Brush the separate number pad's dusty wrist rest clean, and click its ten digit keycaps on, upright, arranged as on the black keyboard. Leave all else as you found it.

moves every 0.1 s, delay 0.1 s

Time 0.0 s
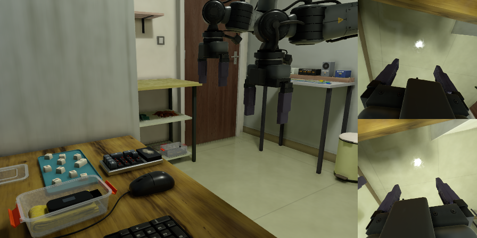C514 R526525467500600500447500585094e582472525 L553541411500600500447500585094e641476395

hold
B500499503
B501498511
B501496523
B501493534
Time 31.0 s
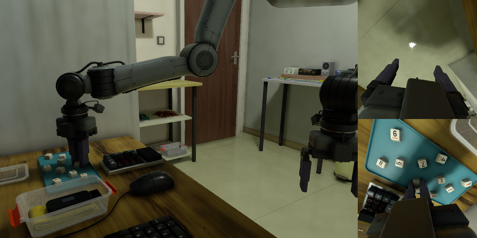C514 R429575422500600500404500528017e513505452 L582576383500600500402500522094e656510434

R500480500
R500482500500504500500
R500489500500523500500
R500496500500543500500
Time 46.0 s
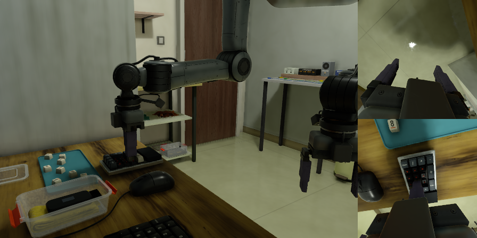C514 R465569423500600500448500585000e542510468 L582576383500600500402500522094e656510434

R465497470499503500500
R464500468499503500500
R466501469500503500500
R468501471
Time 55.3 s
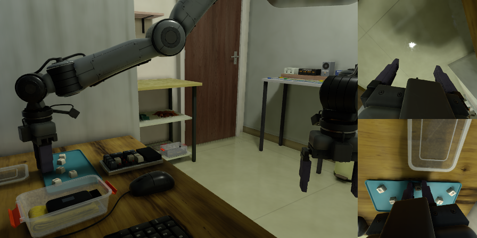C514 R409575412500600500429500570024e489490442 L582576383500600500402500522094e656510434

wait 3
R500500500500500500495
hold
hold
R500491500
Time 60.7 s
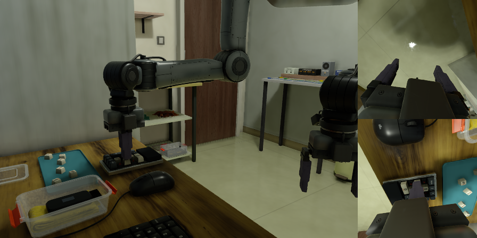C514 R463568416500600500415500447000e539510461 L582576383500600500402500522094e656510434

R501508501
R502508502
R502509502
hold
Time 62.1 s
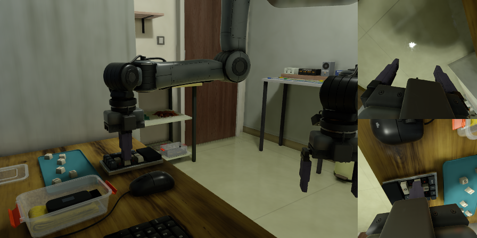C514 R462569418500600500413500450000e538510461 L583576383500600500402500522094e656510434

R453498514500508500500
R454501515500507500500
R454501515500507500500
R453501515500507501500
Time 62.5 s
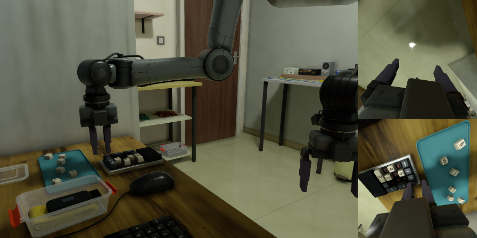C514 R442567423501600500408501461024e524508457 L582575383500600500402500522094e656510434

R452501515500507501500
R454501515500506500500
R457501513500506500500
R467500510500505501500
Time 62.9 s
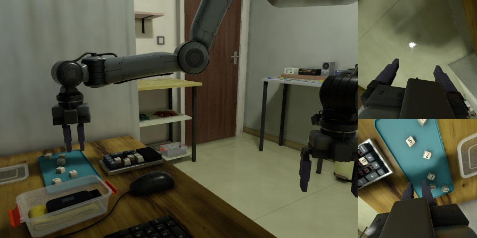C514 R422568430501600500404501471024e505503457 L582576383500600500402500522094e656510434

R479500507501503501500
R492501504
R498500501500501500500
hold
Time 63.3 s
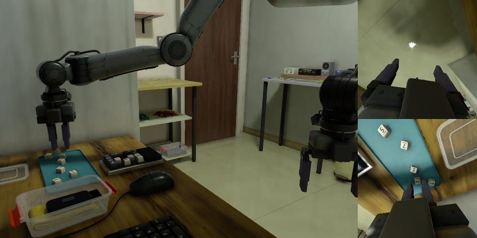C514 R411568433500600500403501476024e495497458 L582576383500600500402500522094e656510434

hold
R500508499500500501500
R500515499
R501516500
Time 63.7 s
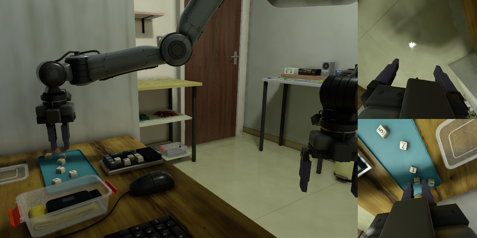C514 R411569433500600500403500476024e495497458 L582576383500600500402500522094e656510434

R500513501500500500489
R500509500
R500504500
hold
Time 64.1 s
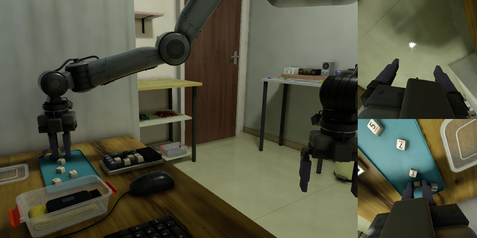C514 R411575433500600500403500476024e494496459 L582576383500600500402500522094e656510434

hold
hold
R500501500500500500495
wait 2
R500492500
R500484500
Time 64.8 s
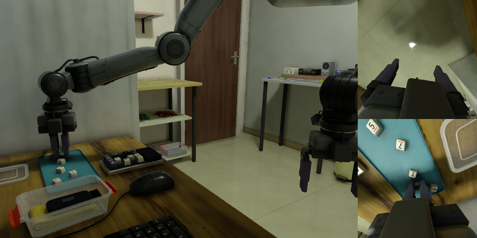C514 R411575433500600500403500476017e494496459 L582576383500600500402500522094e656510434

R500480500
R500482500500504500500
R500489500500523500500
R500497500500543500500
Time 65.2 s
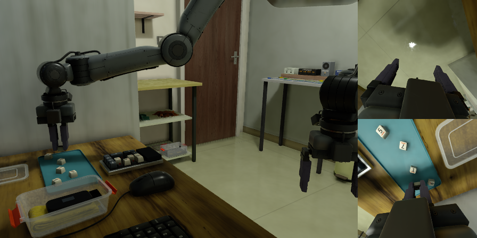C514 R411568433500600500402500479017e496498458 L582576383500600500402500522094e656510434

R500500499500552500500
R500500499500553500500
R500500500500553500500
R500500501500553500500
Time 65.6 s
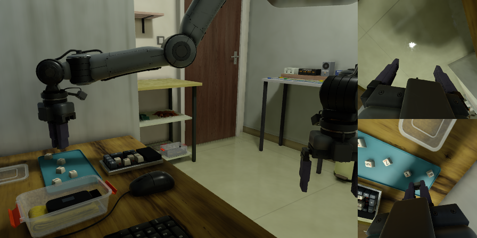C514 R411567433500600500413500549017e498499455 L582576383500600500402500522094e656510434

R500500500500553500500
R500500499500554500500
R500500500501554500500
R501500500501550500500
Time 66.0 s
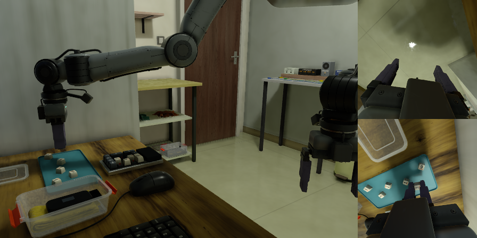C514 R411567433500600500476500597017e498498451 L582576383500600500402500522094e656510434

R508500499500533500500
R516500498500517500500
R528501497500513500500
R536501496500515500500
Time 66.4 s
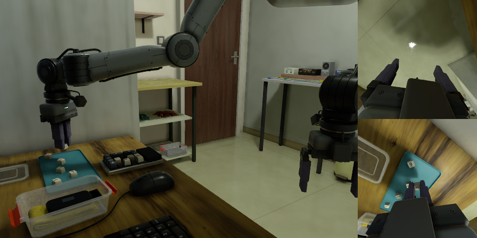C514 R415567433500600500529500596017e500499449 L582576383500600500402500522094e656510434

R539501495500516499500
R539501495500516499500
R539500495500517499500
R539501496500517499500e522509514
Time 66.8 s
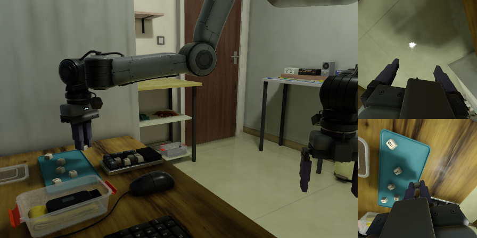C514 R431567431499600500551500586017e514505453 L582576383500600500402500522094e656510434

R539501496500517500500e520507516
R539501495500517500500
R539501495500517499500
R537501495500516499500
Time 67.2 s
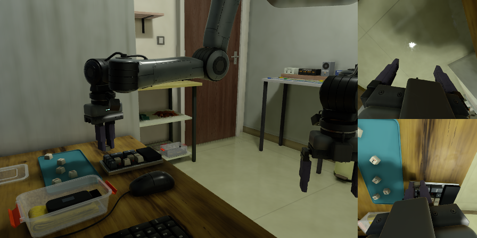C514 R448567429499600500572501569017e524509461 L582576383500600500402500522094e656510434

R528500496500512500500e515502518
R519500498500508499500e511501512
R510502499500504499500
R503503499500502500500
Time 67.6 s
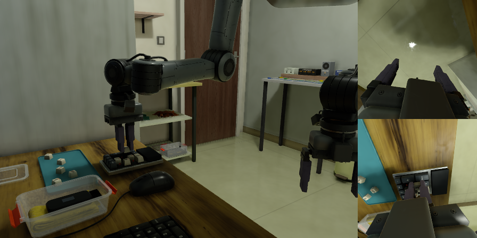C514 R461567427500600500584500554017e530510468 L582576383500600500402500522094e656510434

R500503499
R500503500
hold
hold
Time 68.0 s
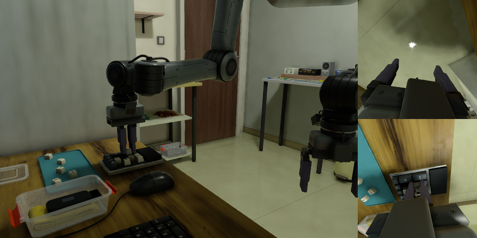C514 R462568427500600500585500553017e531510467 L582576383500600500402500522094e656510434

hold
R499501500
R499502500
R500503500
hold
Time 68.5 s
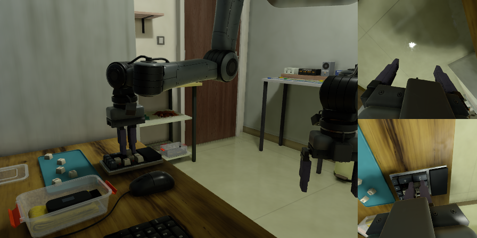C514 R462569427500600500585500553017e532510466 L582576383500600500402500522094e656510434

R500501500
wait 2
R500500500500500500510
R500500500500500500503
hold
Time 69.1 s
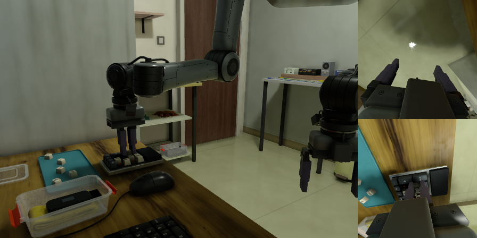C514 R462570427500600500585500553017e532510465 L582576383500600500402500522094e656510434

hold
hold
hold
hold
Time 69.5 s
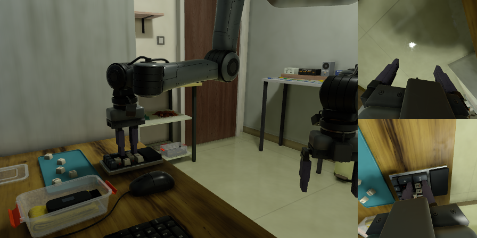C514 R462570427500600500585500553021e532510465 L582576383500600500402500522094e656510434

hold
R501498500
R501496500500500500480
R500496500
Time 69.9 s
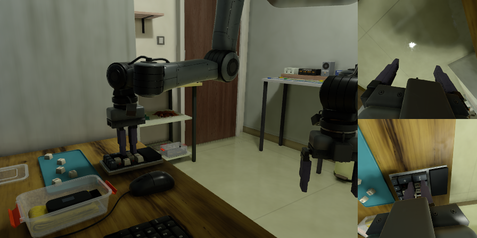C514 R462569427500600500585500553013e532510466 L582576383500600500402500522094e656510434

hold
R500500500
hold
R500504500
R500507500
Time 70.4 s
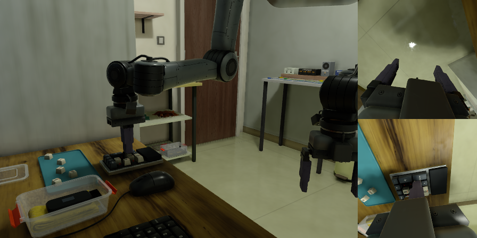C514 R462568427500600500585500553000e531510467 L582576383500600500402500522094e656510434

R501507500
R502509501
R503511502
R504514502501500500500
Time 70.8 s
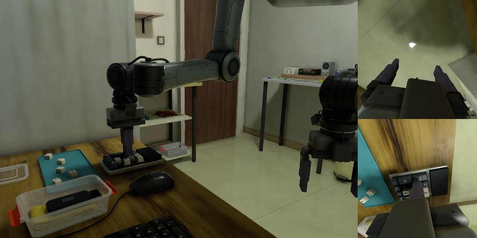C514 R462570427500600500585500553000e533510465 L582576383500600500402500522094e656510434

hold
hold
hold
R504506502500501500500
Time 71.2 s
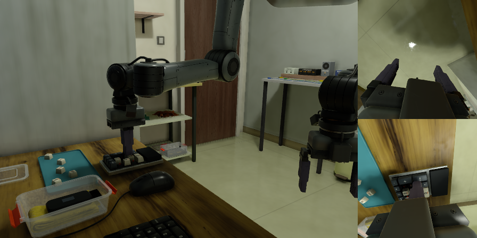C514 R462570427500600500585500553000e533510465 L581576383500600500402500522094e656510434

R503499501500503500524
R496493498500509500500e492499505
R484489494500514500500e484497500
R471492489500516500500e477496485
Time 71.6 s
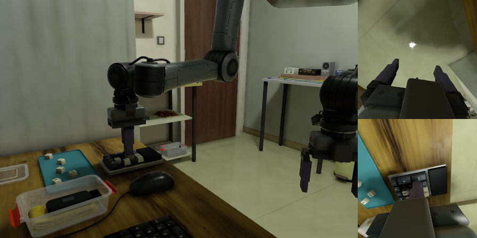C514 R462569427500600500588500547000e531510467 L582576383500600500402500522094e656510434

R463498485500518500500
R461501484500518500500
R461501484500518500500
R460501485500518500500
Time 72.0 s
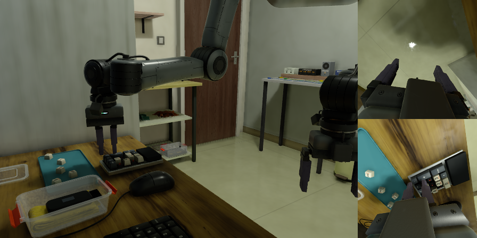C514 R447567421500600501597500523024e520507455 L582575383500600500402500522094e656510434

R460501485500517501500
R460501485500517501500
R462501485500517501500
R470500488500513501500
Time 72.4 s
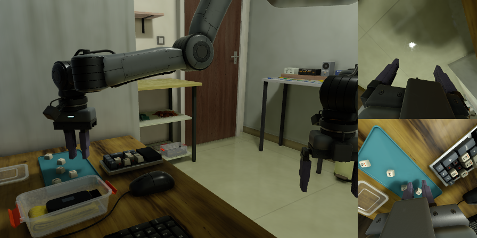C514 R430568414501600500600499496024e506499437 L582575383500600500402500522094e656510434

R480500492500509501500
R490501497
R497501499500501500500
R500500500
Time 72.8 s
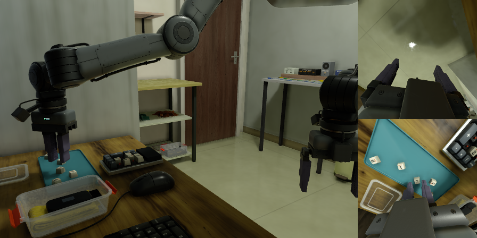C514 R420568410500600500598500481024e498490430 L582576383500600500402500522094e656510434

hold
R500501500
R500508501500501500500
R500514501
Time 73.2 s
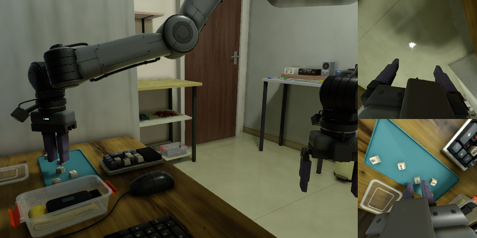C514 R420568410500600500598500481024e497490430 L582576383500600500402500522094e656510434

R500515501
R500513501500500501489
R500508500
R501504499
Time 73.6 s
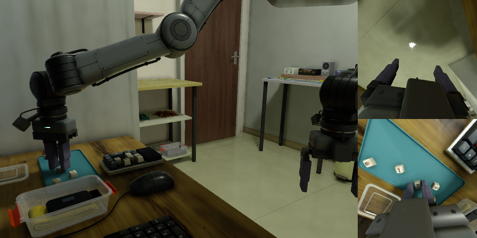C514 R420574411500600500598500480024e497490429 L582576383500600500402500522094e656510434

R500501500
hold
hold
hold
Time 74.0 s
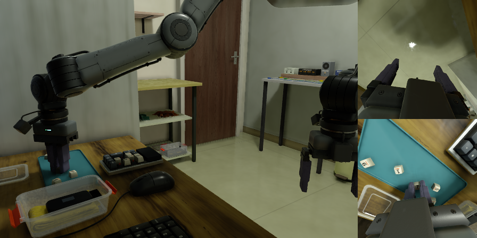C514 R420575411500600500598500480017e497490429 L582576383500600500402500522094e656510434

R500500500500500500495
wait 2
R500492500
R500484500
R500481500
R500482500500497499500
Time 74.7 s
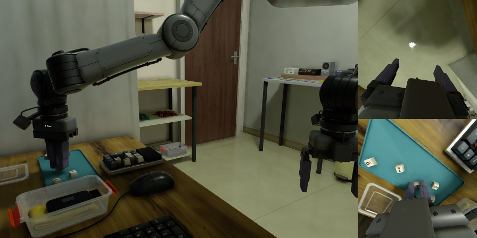C514 R420572410499600500598501480017e498490429 L582576383500600500402500522094e656510434

R500489500500478499500
R499496500500457500500
R500500501500447500500
R501501500500446500500
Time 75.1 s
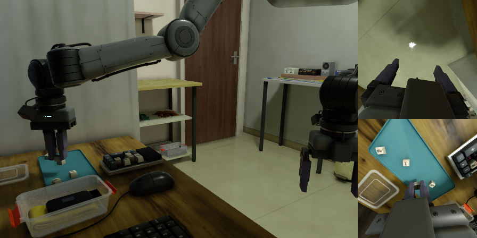C514 R420566410500600500599500514017e499493433 L582576383500600500402500522094e656510434

R500500500500447500500
R500500500500447500500
R500500500499447500500
R501501500499450500500
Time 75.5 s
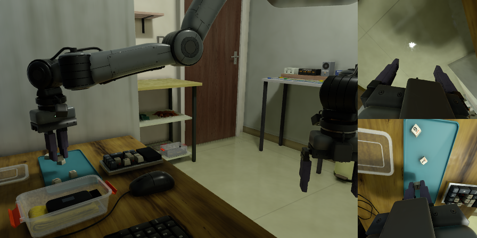C514 R420566410500600501557499582017e501497441 L582576383500600500402500522094e656510434

R508500501500465500500
R516500501500481500500
R526501501500486500500
R532501502500485500500
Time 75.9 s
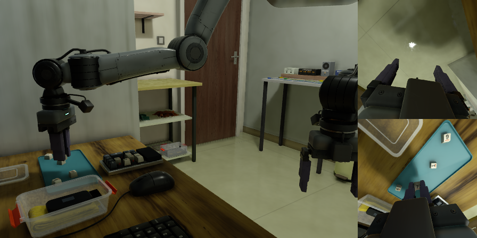C514 R424566411499600500506500600017e506501446 L582576383500600500402500522094e656510434

R535501503500483500500
R535501503500483499500
R534500503500483499500
R534500502500483500500
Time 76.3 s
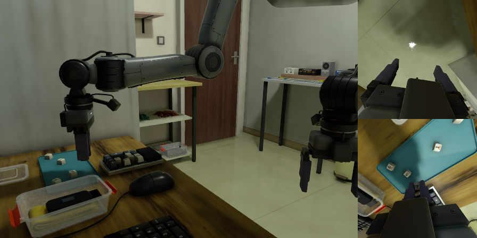C514 R438567412499600500481500598017e519507453 L582576383500600500402500522094e656510434

R534501503500483500500
R534501503500483499500
R527500502500486499500
R518501501500491500500
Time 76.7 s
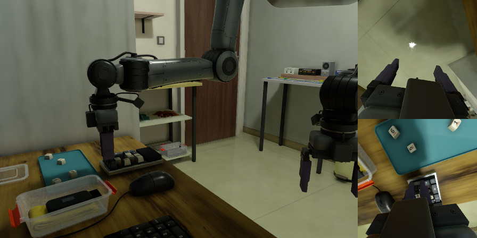C514 R454567413500600500456500590017e531510460 L582576383500600500402500522094e656510434

R509502500500495500500
R504503500
R501503500500499500500
R500503500
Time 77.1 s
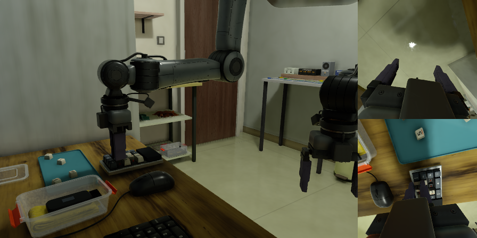C514 R459567414500600500448500585017e535510462 L582576383500600500402500522094e656510434

hold
hold
hold
R500501500
R500503500
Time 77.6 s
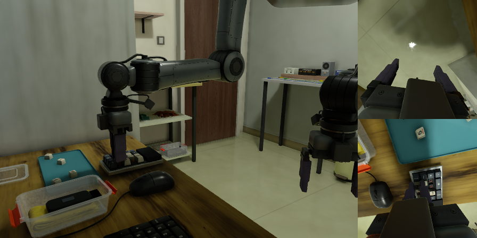C514 R459568413500600500447500585017e535510462 L582576383500600500402500522094e656510434

R500503500
R500502500
R500501500
hold
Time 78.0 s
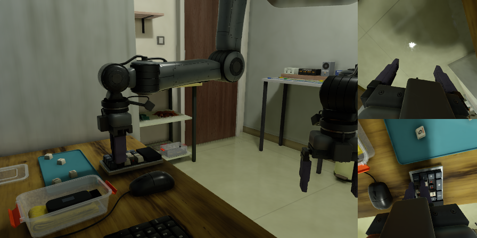C514 R459569414500600500447500585017e535510462 L582576383500600500402500522094e656510434

hold
R500500500500500500510
R500500500500500500503
hold
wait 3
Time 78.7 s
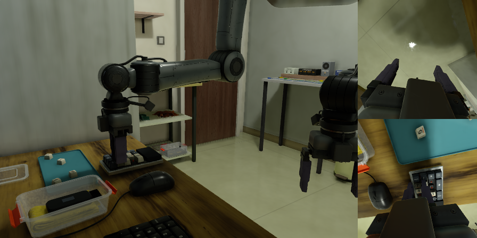C514 R459569414500600500447500585020e535510462 L582576383500600500402500522094e656510434

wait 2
R500498500
R500496500500500500480
R500496501
hold
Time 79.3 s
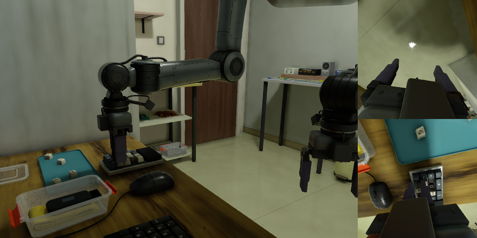C514 R459569413500600500447500585020e535510462 L582576383500600500402500522094e656510434

R501500500
hold
hold
R500501500
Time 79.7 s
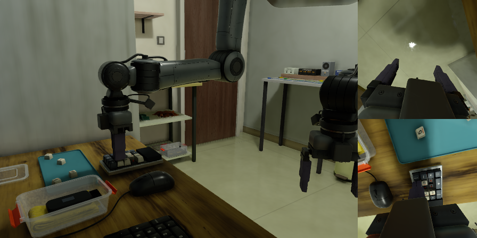C514 R459568414500600500447500585000e535510462 L582576383500600500402500522094e656510434

R500504500
R500506500
R501507501
R502509501
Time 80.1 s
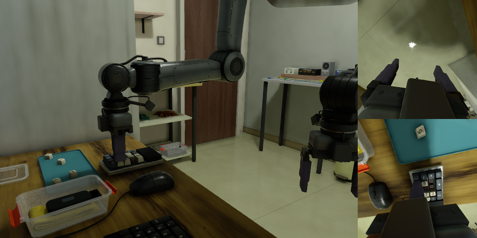C514 R459569414500600500447500585000e535510462 L582576383500600500402500522094e656510434

R502511502
R503514502
hold
hold
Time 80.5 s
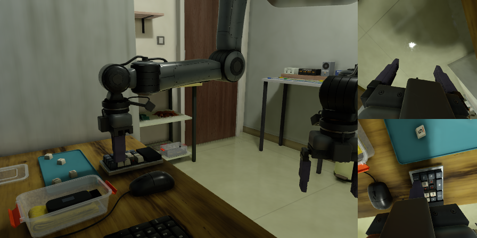C514 R459570414500600500447500585000e536510462 L582576383500600500402500522094e656510434

hold
R503506502500499500500
R502498503500497500524
R493493504500491500500
R482490505500486500500
R469493506500483500500
